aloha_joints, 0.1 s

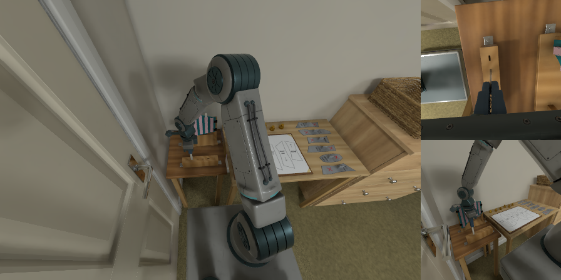R joints -13 39 18 112 -22 32 -44, 478 215 102, 0 0 -100, 100 0 0, 2. Torso joints 518. Camera -1 144 783, 63 -5 -78, -8 -100 0
[-0.223, 0.674, 0.319, 1.960, -0.383, 0.566, -0.765, 0.02, 0.518]

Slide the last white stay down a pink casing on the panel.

[-0.207, 0.638, 0.339, 1.960, -0.366, 0.603, -0.779, 0.00, 0.518]
